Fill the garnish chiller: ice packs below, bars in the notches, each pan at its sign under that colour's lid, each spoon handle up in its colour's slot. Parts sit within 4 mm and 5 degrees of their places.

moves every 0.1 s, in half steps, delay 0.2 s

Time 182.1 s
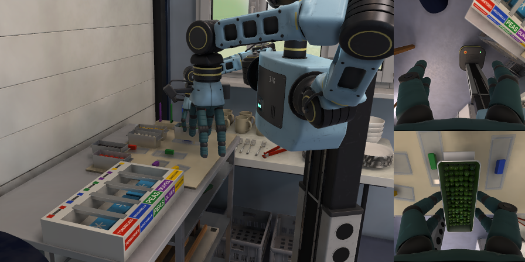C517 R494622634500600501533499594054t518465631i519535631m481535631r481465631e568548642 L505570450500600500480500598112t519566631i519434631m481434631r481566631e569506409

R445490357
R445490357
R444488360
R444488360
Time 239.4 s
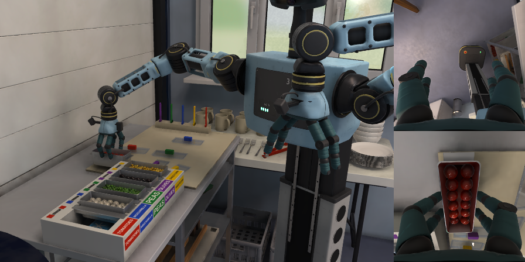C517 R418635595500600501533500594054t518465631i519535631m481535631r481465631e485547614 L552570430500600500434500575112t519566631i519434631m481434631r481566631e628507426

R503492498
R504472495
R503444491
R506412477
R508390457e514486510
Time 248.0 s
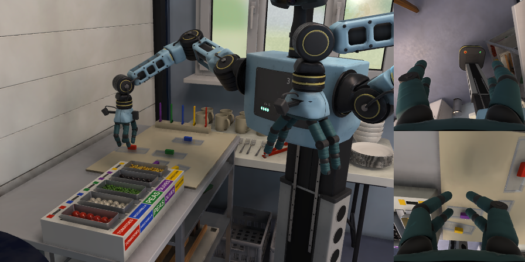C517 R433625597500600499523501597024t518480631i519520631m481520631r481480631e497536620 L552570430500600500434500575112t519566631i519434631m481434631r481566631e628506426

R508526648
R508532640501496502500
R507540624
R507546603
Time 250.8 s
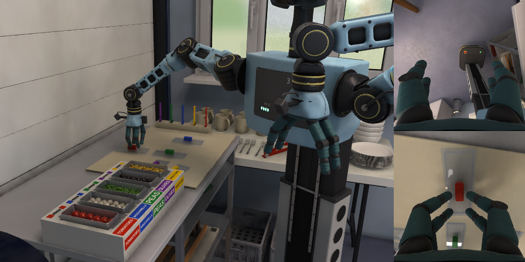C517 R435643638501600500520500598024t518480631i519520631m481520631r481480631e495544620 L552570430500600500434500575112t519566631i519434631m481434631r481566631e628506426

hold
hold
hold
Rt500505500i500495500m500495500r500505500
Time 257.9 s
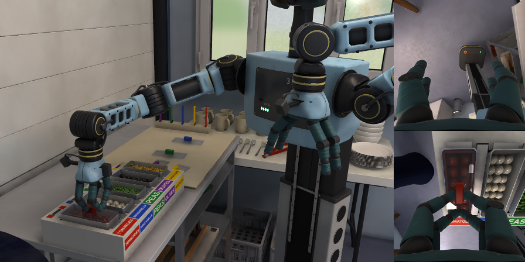C517 R435625474500600500531500595011t518486631i519514631m481506628r481493628e465573545 L552571429500600500434500575112t519566631i519434631m481434631r481566631e628506426

R501506502
hold
hold
hold
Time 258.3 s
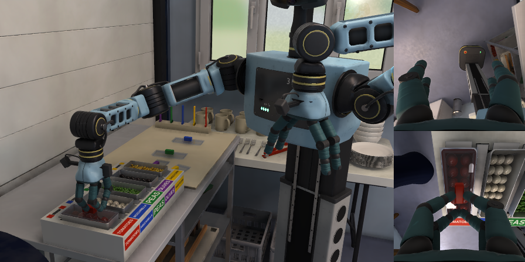C517 R435626474500600500530500595011t518486631i519514631m481506628r481493628e465573545 L552571429500600500434500575112t519566631i519434631m481434631r481566631e628506426

R501500502t500504499i500493497m500498499r500502499
R501498502t500501500i500501500m500499500r500499500
Rt500498500i500502500m500502500r500498500
R502496503t500496500i500504500m500504500r500496500
R502486503t500496500m500504500
R502472503t500497500r500497500
R501464502m500506501r500495501
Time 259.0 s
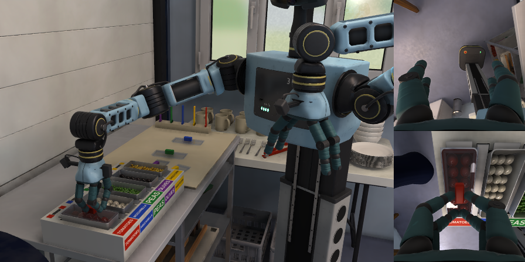C517 R435626474500600500530500595016t518484631i519517631m481508628r481491628e465573545 L552571429500600500434500575112t519566631i519434631m481434631r481566631e628506426

R501464502m500507502r500494502
R501474502m500507502r500494502
Rm500505502r500495502
Rm500504501
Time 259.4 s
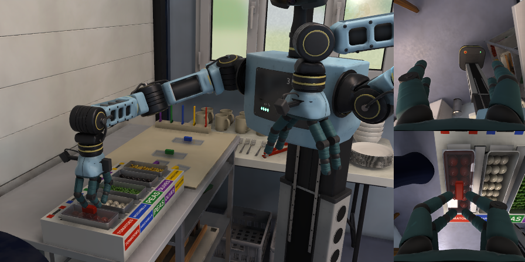C517 R435621474500600500530500595021t518482631i519519631m481513629r481487629e465571545 L552571429500600500434500575112t519566631i519434631m481434631r481566631e628506426

hold
Rt500499500
Rr500499500
B500500499
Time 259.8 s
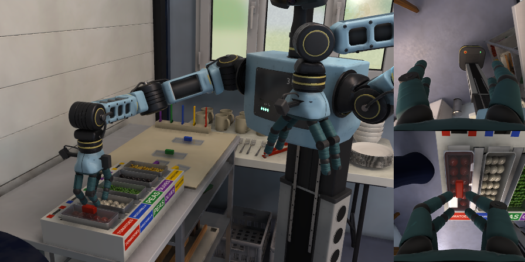C517 R435619474500600500530500595021t518481631i519519631m481519631r481482631e464570545 L552571429500600500434500575112t519566631i519434631m481434631r481566631e628506426

B500500491
B499501475
B499501458
B498501445
B498502437
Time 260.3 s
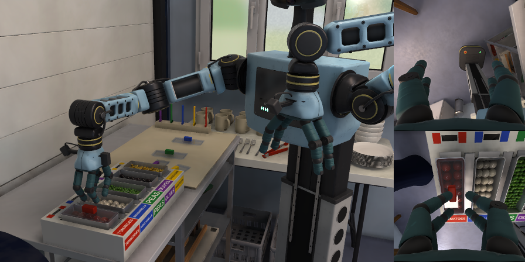C517 R433619481500600500535500594022t518481631i519519631m481519631r481481631e465570549 L548571430500600500438500578112t519566631i519434631m481434631r481566631e625506424

B498502433
B499502436
B499501444
B499501456
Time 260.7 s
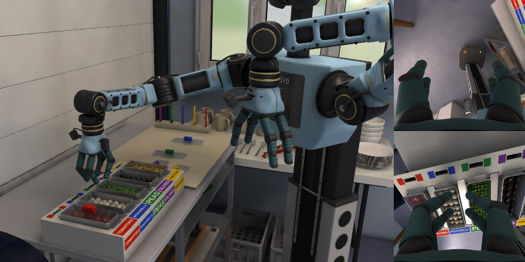C517 R427619510500600500552500585022t518481631i519519631m481519631r481481631e472570569 L531570439500600500454500589112t519566631i519434631m481434631r481566631e607506418

B499501472
B499501489
hold
hold
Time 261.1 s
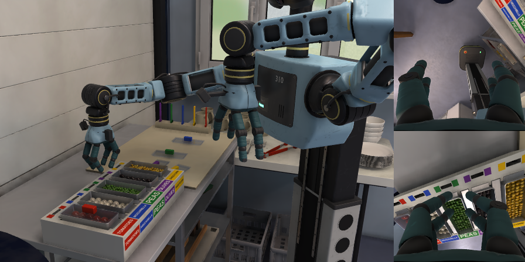C517 R427620528500600500562500579022t518481631i519519631m481519631r481481631e479570584 L521570445500600500464500593112t519566631i519434631m481434631r481566631e592506415

hold
hold
hold
hold
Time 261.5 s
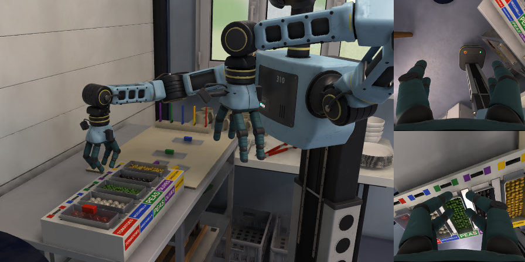C517 R427619527500600500561500579022t518481631i519519631m481519631r481481631e479570584 L522571445500600500464500593112t519566631i519434631m481434631r481566631e592506415

hold
R505498504t500499500i500502500m500501500r500498500
R510492520500498500500
R522486541
R536488574500494500500
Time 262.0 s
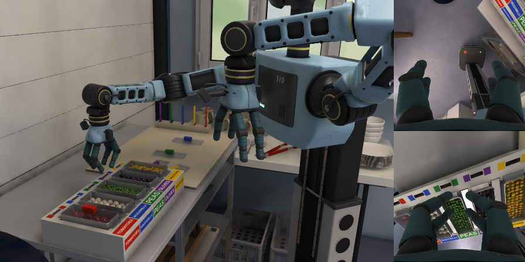C517 R427619527500600500561500579022t518480631i519519631m481519631r481481631e479570584 L522571445500600500464500593112t519566631i519434631m481434631r481566631e592506415

R552496605500492500500
R562506624500490500500
R566510634500490500500
R567512635501490497500
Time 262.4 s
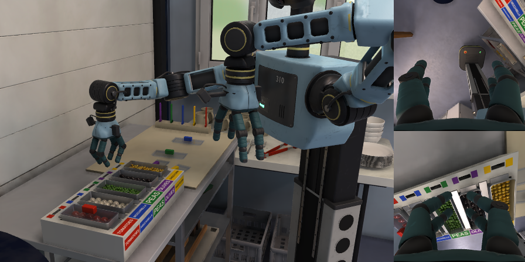C517 R431618537499600500559500580024t518480631i519521631m481520631r481479631e482571595 L522571445500600500464500593112t519566631i519434631m481434631r481566631e592506415

R567514635501490497500
R569514634501490497500
R570516636502490499500
R570514636502490499500
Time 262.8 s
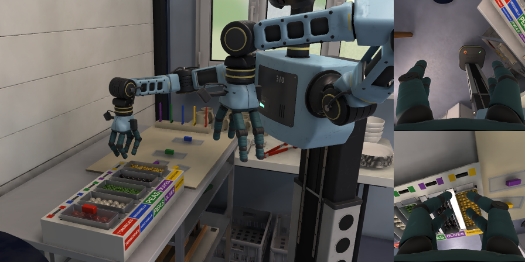C517 R441620557499600499555501583024t518480631i519521631m481520631r481479631e492569616 L522570445500600500464500593112t519566631i519434631m481434631r481566631e592506415

R570514636502490499500
R568514637501490497500
R567514635501490497500
R567512635501490497500
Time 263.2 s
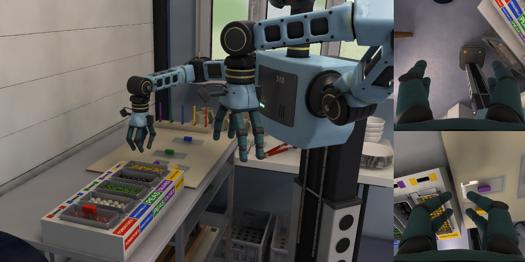C517 R452623579499600500550501586025t518480631i519521631m481520631r481479631e506560633 L522570445500600500464500593112t519566631i519434631m481434631r481566631e592506415

R568512633502490499500
R569512634502490499500
R569512634500490500500e585424509
R569514634500490500500e579438503
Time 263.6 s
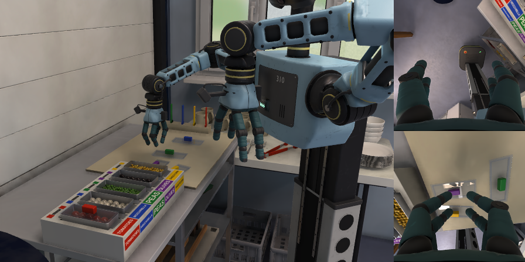C517 R462625600500600500545500589025t518480631i519521631m481520631r481479631e522545641 L522570445500600500464500593112t519566631i519434631m481434631r481566631e592506415

R566512634500490500500e574448500
R568514633500490500500e565460498
R569514634502490499500
R569514634502490499500
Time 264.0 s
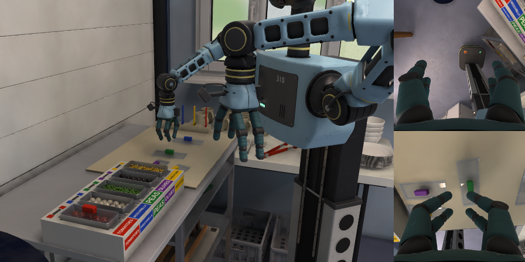C517 R472628621500600499540501592025t518480631i519521631m481520631r481479631e535534642 L522570445500600500464500593112t519566631i519434631m481434631r481566631e592506415

R569514634502490499500
R566518631502490499500
R563522626503490501500
R556526611503490501500
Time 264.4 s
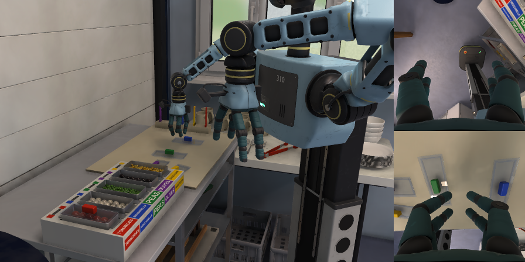C517 R482630643500600499535501594025t518480631i519521631m481520631r481479631e544529642 L522570445500600500464500593112t519566631i519434631m481434631r481566631e592506415

R550530594
R536532570500494500500
R525532546
R515522526
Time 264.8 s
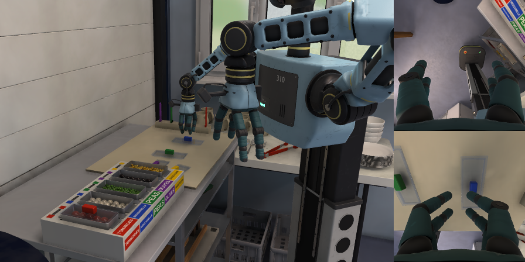C517 R491634661500600500531500595025t518480631i519521631m481520631r481479631e547531642 L522570445500600500464500593112t519566631i519434631m481434631r481566631e592506415

R508512512
R504504502503500501500e503506501
hold
hold
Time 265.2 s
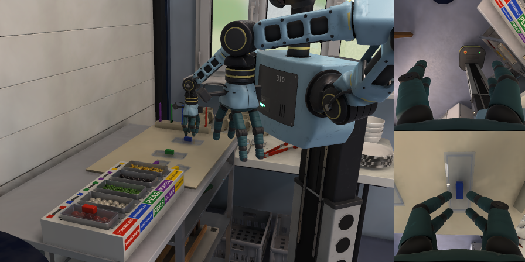C517 R494639668500600499529501596025t518480631i519521631m481520631r481479631e547534643 L522570445500600500464500593112t519566631i519434631m481434631r481566631e592506415

hold
hold
hold
hold
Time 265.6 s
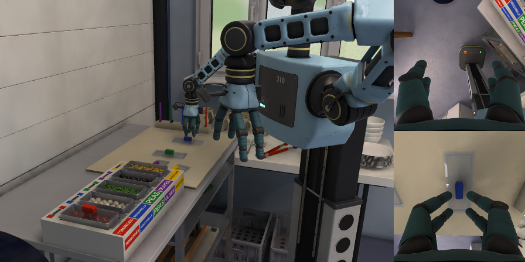C517 R494639667500600500529500596025t518480631i519521631m481520631r481479631e547534643 L522570445500600500464500593112t519566631i519434631m481434631r481566631e592506415

hold
R502498496
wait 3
R504498499
R506500498
R506502498
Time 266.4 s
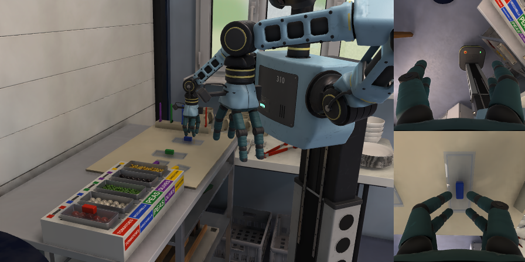C517 R494639667500600500529500596025t518480631i519521631m481520631r481479631e547534643 L522570445500600500464500593112t519566631i519434631m481434631r481566631e592506415

R504506499
R503514498
R502524499
R502532499
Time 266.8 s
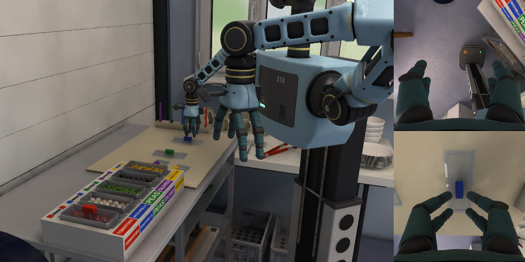C517 R495640667500600500529500596025t518480631i519521631m481520631r481479631e547534643 L522570445500600500464500593112t519566631i519434631m481434631r481566631e592506415

R502534499
R502526499
hold
R502506499
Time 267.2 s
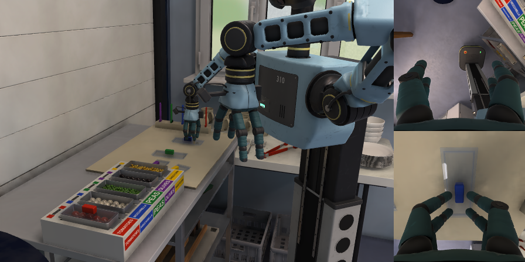C517 R495645667500600500529500596025t518480631i519521631m481520631r481479631e545536643 L522570445500600500464500593112t519566631i519434631m481434631r481566631e592506415

hold
hold
Rt500505500i500496500m500495500r500504500
hold
Rt500505500i500496500r500504500
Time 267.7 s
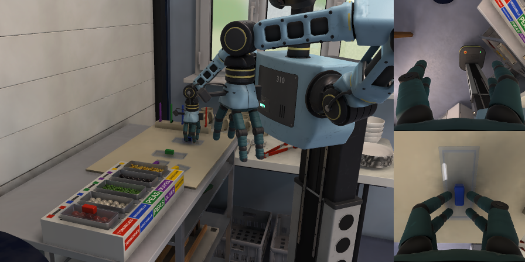C517 R495646667500600500529500596025t518480631i519521631m481520631r481479631e544537644 L522570445500600500464500593112t519566631i519434631m481434631r481566631e592506415

Rt500504500i500496500m500496500r500504500
Rt500503500i500496500m500497500r500504500
Rt500505498i500493498m500493498r500506498
Rt500514494i500479491m500480491r500519491
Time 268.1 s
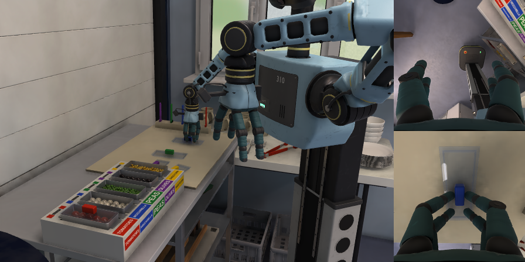C517 R495646667500600500529500596015t518485631i519517631m481515631r481483631e544537644 L522570445500600500464500593112t519566631i519434631m481434631r481566631e592506415

Rt500521489i500469482m500471482r500529483
Rt500517491i500473485m500478487r500521488
R502492499t500516493i500475487m500484491r500516492
R503484498t500515494i500476488m500486493r500514493
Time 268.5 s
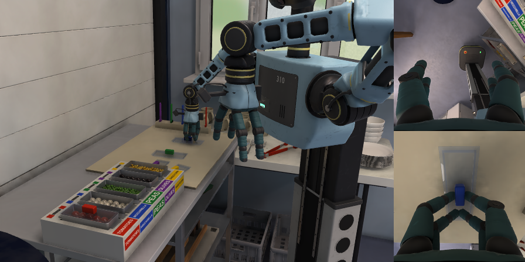C517 R495646667500600500529500596010t518488630i519514631m481505627r481494627e544537644 L522570445500600500464500593112t519566631i519434631m481434631r481566631e592506415

R503478498t500514494i500477489m500487493r500513494
R503478498t500514494i500478489m500487493
R502484499t500513494i500479490m500489494r500511494
R502490499t500512495i500480491m500490495r500510495
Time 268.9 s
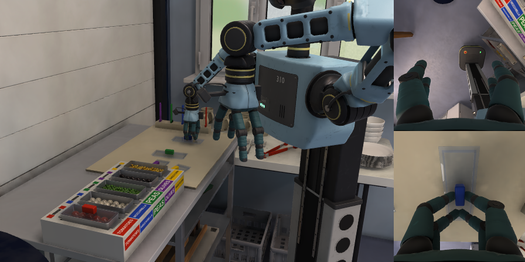C517 R495644667500600500529500596010t518488630i519514631m481505627r481494627e545536643 L522570445500600500464500593112t519566631i519434631m481434631r481566631e592506415

Ri500481492
Rt500511496i500482492m500491496r500509496
hold
Rm500492496r500508496
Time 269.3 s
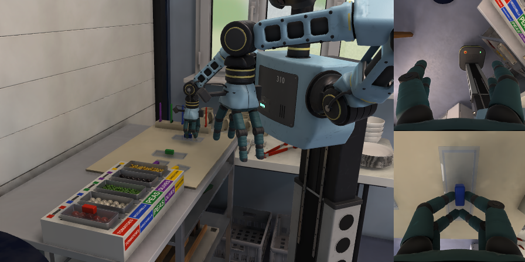C517 R495643667500600500529500596010t518488630i519515631m481505628r481494628e546535643 L522570445500600500464500593112t519566631i519434631m481434631r481566631e592506415

R502496496t500510496i500483493r500507497
R496482483i500484493m500493496
R490466463t500509497i500485494m500494497r500506498
R479456428
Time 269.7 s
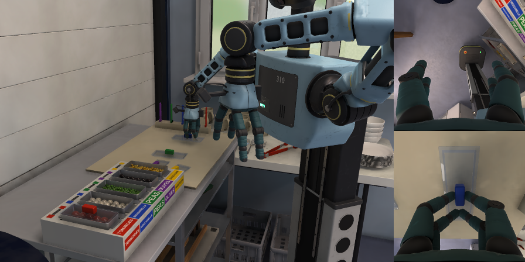C517 R495643667500600500529500596011t518487630i519515631m481505628r481493628e546535643 L522570445500600500464500593112t519566631i519434631m481434631r481566631e592506415

R470454395r500505498e508468490
R463458371t500508497i500486495m500495498e497474492
R459464360i500487495m500496498r500504498e490482495
R458470355t500507497i500488495m500497498r500503498
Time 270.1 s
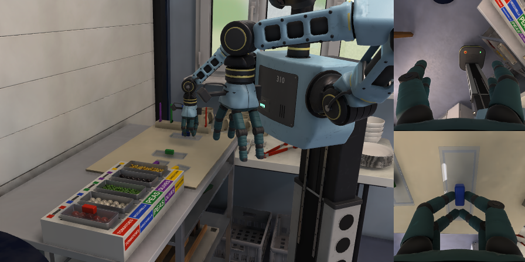C517 R492637658500600500529500596011t518487631i519515631m481505628r481493628e547531642 L522570445500600500464500593112t519566631i519434631m481434631r481566631e592506415

R457476354497502499500t500507498m500497499r500503499
R459478353i500489496r500502499
R458478351i500488496r500503499
R458476351
